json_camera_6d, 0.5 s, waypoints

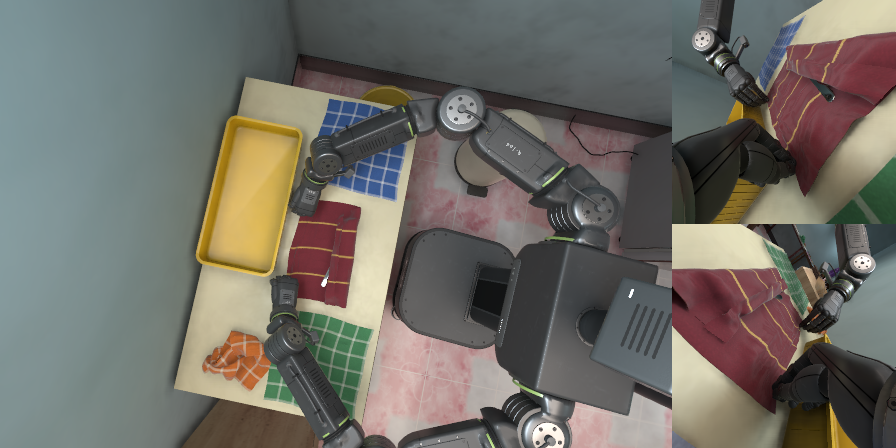R -86 -47 988, -31 5 95, -21 97 -13, 0, tips 12 37 105, 17 43 106, 4 38 106, -10 38 102, -23 40 92. L -132 161 972, -30 -2 95, -19 98 -4, 0, tips 13 -37 104, 18 -43 106, 4 -39 106, -10 -38 103, -23 -40 92. Base. Camera 995, 0 -8 -100
{"right": {"position": [-0.086, -0.047, 0.988], "rotation": [0.927, 0.243, 0.287, -0.215, 0.969, -0.125], "gripper": 0.000, "thumb": [0.012, 0.037, 0.105], "index": [0.017, 0.043, 0.106], "middle": [0.004, 0.038, 0.106], "ring": [-0.010, 0.038, 0.102], "little": [-0.023, 0.040, 0.092]}, "left": {"position": [-0.132, 0.161, 0.972], "rotation": [0.936, 0.192, 0.295, -0.190, 0.981, -0.037], "gripper": 0.000, "thumb": [0.013, -0.037, 0.104], "index": [0.018, -0.043, 0.106], "middle": [0.004, -0.039, 0.106], "ring": [-0.010, -0.038, 0.103], "little": [-0.023, -0.040, 0.092]}, "base": [0.000, 0.000, 0.000]}

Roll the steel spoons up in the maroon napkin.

{"right": {"position": [-0.081, -0.047, 0.978], "rotation": [0.934, 0.241, 0.262, -0.216, 0.969, -0.121], "gripper": 0.000, "thumb": [0.015, 0.063, 0.094], "index": [0.016, 0.028, 0.100], "middle": [0.004, 0.031, 0.102], "ring": [-0.011, 0.039, 0.103], "little": [-0.023, 0.041, 0.092]}, "left": {"position": [-0.128, 0.163, 0.961], "rotation": [0.942, 0.193, 0.273, -0.189, 0.981, -0.043], "gripper": 0.000, "thumb": [0.015, -0.060, 0.094], "index": [0.016, -0.029, 0.100], "middle": [0.004, -0.032, 0.102], "ring": [-0.010, -0.038, 0.103], "little": [-0.023, -0.041, 0.092]}, "base": [0.000, 0.000, 0.000]}
